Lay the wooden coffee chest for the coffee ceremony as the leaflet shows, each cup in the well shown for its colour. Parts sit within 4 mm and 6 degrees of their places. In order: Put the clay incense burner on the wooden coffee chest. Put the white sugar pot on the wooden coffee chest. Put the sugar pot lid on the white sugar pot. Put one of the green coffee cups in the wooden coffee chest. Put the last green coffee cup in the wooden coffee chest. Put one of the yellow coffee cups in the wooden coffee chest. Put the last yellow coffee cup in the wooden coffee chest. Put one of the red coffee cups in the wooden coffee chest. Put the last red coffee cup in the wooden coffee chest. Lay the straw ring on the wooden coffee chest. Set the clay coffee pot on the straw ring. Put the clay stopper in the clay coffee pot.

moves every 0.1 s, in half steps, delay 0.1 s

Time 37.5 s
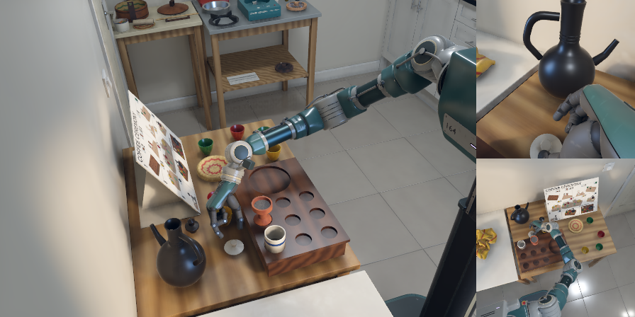C539 R481731455527583451412500452028t515517624i515577625m506544575r490540566l478539560e564679522

hold
R504502498
hold
hold
R502514494t500506500i500495500
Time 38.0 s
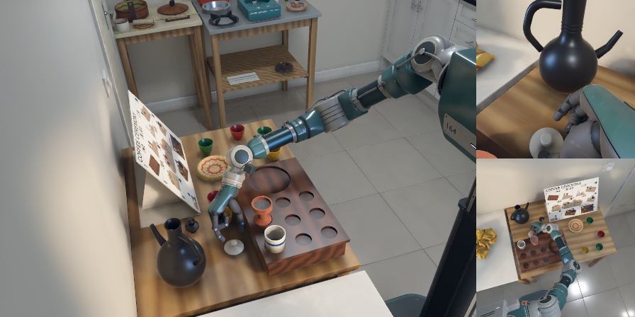C539 R482732455527583452412500452028t515517624i515577625m506544575r490540566l478539560e564679522

R504530492t500511500i500489500
R506534490t500512500i500489500
R506528492t500511500i500488500
R506514494t500511500i501489500
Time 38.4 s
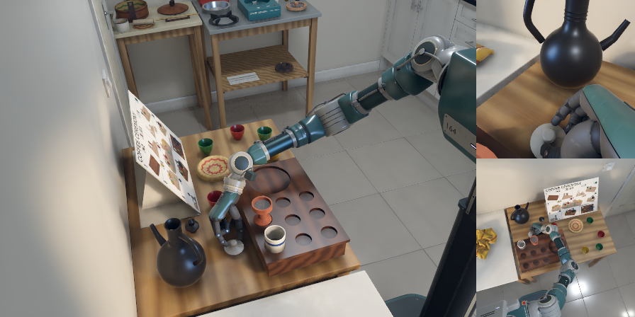C539 R482739453527583452412500452011t515528625i515565625m506544575r490540566l478539560e564682518

R504504498t500502499i500497499m500500499
Rt501506498i501493498m500500497r500500498l501500498
Rt501510496i501490496r500500497
Rt501511497m500500497l501500497
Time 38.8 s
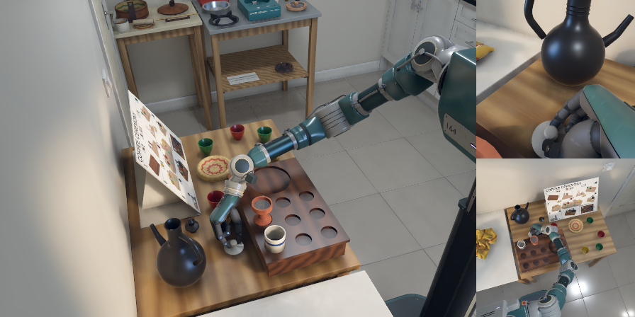C539 R482740453527583452412500452005t515532624i516560625m506544572r490540565l479539558e564682518

Rm500500497r500500497
Rm500500497r500500497l501500498
Rm500500497l501500498
Rm500500497r500500497l500500498
hold
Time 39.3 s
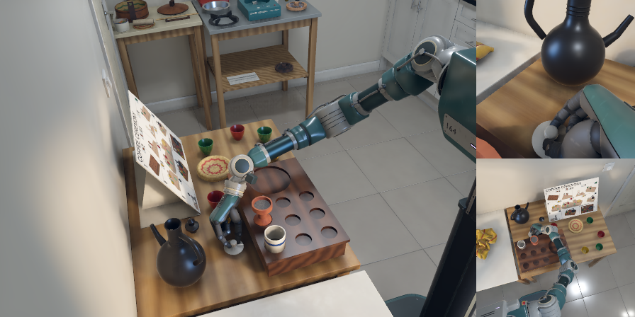C539 R482740453527583452412500452004t515533624i516560625m506544568r490540560l479540555e564682518

Rm500500497r500501497l500500498
hold
R504498500m500500497r500501497l500501498
hold
hold
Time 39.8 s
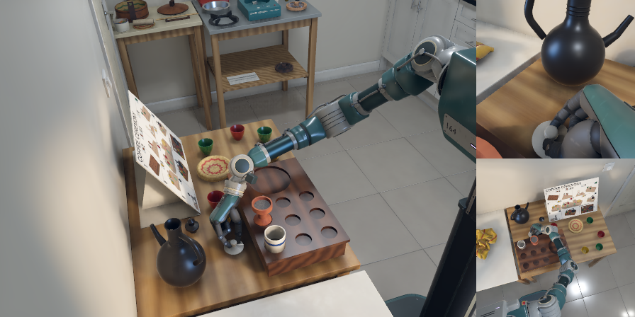C539 R482740453527583452412500452005t515533624i516560625m507544564r490541557l478540552e564682518

Rm500501498r499501499l500501499
R502490500
R502476498
R502456496e492482520
R504438494
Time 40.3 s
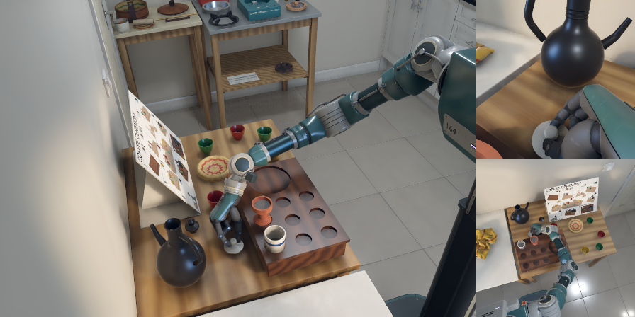C539 R482737453527583452412500452005t515533624i516560625m507545563r490542556l478541551e564680521

R504422488500502500500
R506410476500506500500
R512404464500516500500
R519408452500524500500
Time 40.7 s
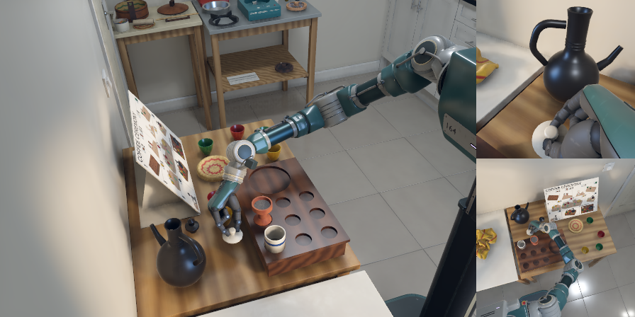C539 R483720449525584451411500455005t515533624i516560625m507545563r490542556l478541551e563675527

R531424446500530498500
R539444448500536498500
R546462456500538500500
R552472465500538500500
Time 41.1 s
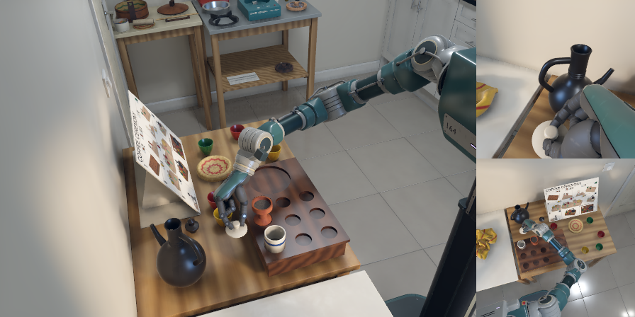C539 R489705439513584447403500477005t515533624i516560625m507545563r490542556l478541551e565676528

R556482475500538500500
R558488483500538500500
R560492491500536500500
R560496499500534498500
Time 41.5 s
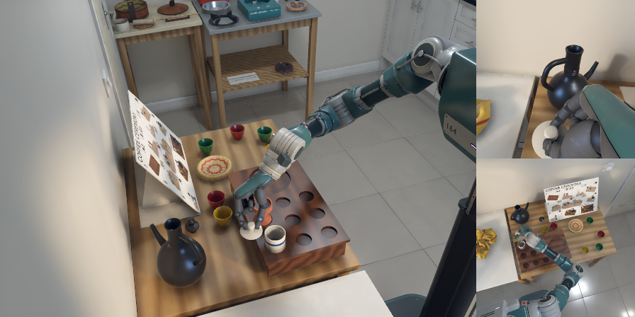C539 R501701434495584445400499508005t515533624i516560625m507545563r490542556l478541551e572684526

R556502507500528498500
R550510515500524500500
R540516518500518500500
R528520512
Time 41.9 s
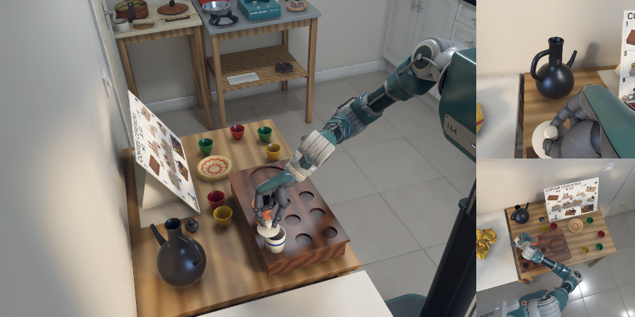C539 R511703437485583446403500526005t515533624i516560625m507545563r490542556l478541551e581689525

R514518506502504500500
hold
hold
hold
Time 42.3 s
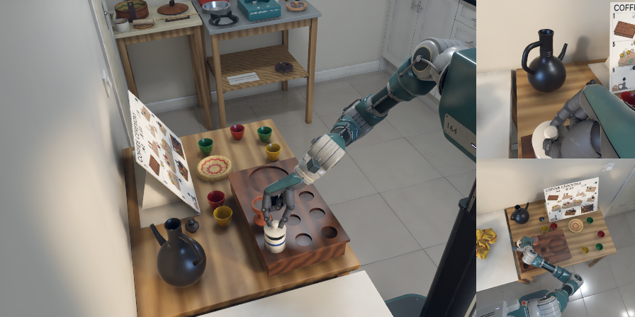C539 R512705438484584447404500528005t515533624i516560625m507545563r490542556l478541551e583690525

hold
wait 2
R504502500500500498500
R502506500
R502508498
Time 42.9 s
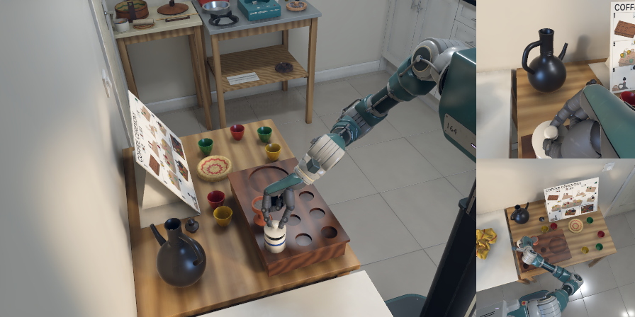C539 R512706438485584447404500528005t515533624i516560625m507545563r490542556l478541551e583690526

R502508498
R504508498
R504508500
R502508498
